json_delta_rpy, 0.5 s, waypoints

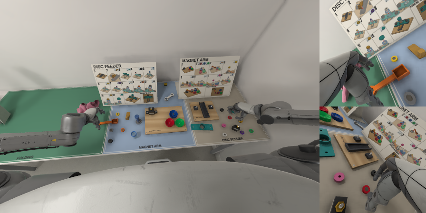R 428 -543 38, 0 0 -100, 87 49 0, 21, tips 15 25 122, 17 77 123, 7 47 80, -11 43 71. L 465 354 53, 0 0 -100, -100 -7 0, 97, tips 9 5 133, 26 -109 135, 7 -106 135, -11 -43 71. Base. Head -5 57. Camera 123 -7 694, 54 -5 -84, -9 -100 0

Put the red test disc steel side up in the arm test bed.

{"right": {"position": {"x": 0.6, "y": 0.5, "z": -32.6}, "rotation": {"roll": 0.0, "pitch": 0.0, "yaw": -0.1}, "thumb": {"thumb_x": 0.1, "thumb_y": 0.0, "thumb_z": 0.1}, "index": {"index_x": 0.5, "index_y": 0.2, "index_z": 0.0}, "middle": {"middle_x": 0.0, "middle_y": 0.0, "middle_z": 0.1}, "ring": {"ring_x": 0.0, "ring_y": 0.1, "ring_z": -0.1}}, "left": {"position": {"x": 0.0, "y": -0.3, "z": -0.6}, "grip": 0.56, "thumb": {"thumb_x": 3.5, "thumb_y": -20.4, "thumb_z": -0.1}, "index": {"index_x": 0.0, "index_y": 20.6, "index_z": -0.1}, "middle": {"middle_x": 0.0, "middle_y": 22.3, "middle_z": 0.0}, "ring": {"ring_x": 0.0, "ring_y": 0.0, "ring_z": 0.1}}}
